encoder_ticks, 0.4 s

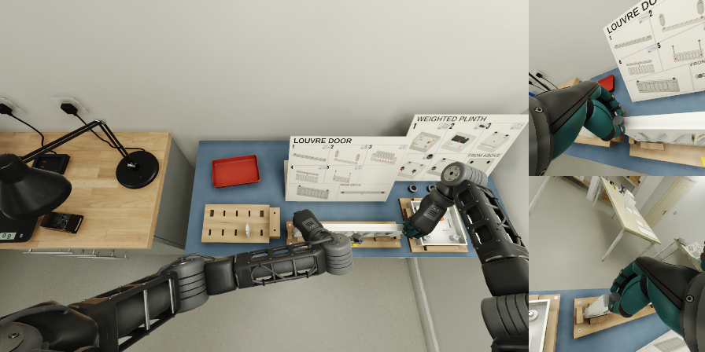R joints 48 37 -57 46 77 -105 -157, 481 -410 972, 1 0 -100, -94 34 -1, 16, tips 15 30 124, 24 61 125, 6 61 125, -10 43 56. L joints 17 -7 -65 81 -23 -105 102, 389 -74 970, 0 0 -100, -73 -68 0, 15, tips 15 -32 124, 24 -62 125, 6 -61 125, -10 -43 56. Torso joints 593. Base. Head 16 67. Camera 216 16 1733, 38 10 -92, 27 -96 0
2591,2474,1401,2575,2929,856,258,16,15,30,124,24,61,125,6,61,125,-10,43,56,2246,1970,1314,2972,1782,854,3206,15,15,-32,124,24,-62,125,6,-61,125,-10,-43,56,593,0,0,2048,2225,2811

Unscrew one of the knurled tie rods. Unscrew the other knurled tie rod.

2486,2576,1544,2693,3101,982,665,32,15,22,124,24,70,126,6,71,125,-10,40,61,2309,2156,1228,3179,1927,1056,2887,32,15,-23,124,24,-71,125,6,-71,125,-10,-42,60,592,0,0,2048,2225,2811
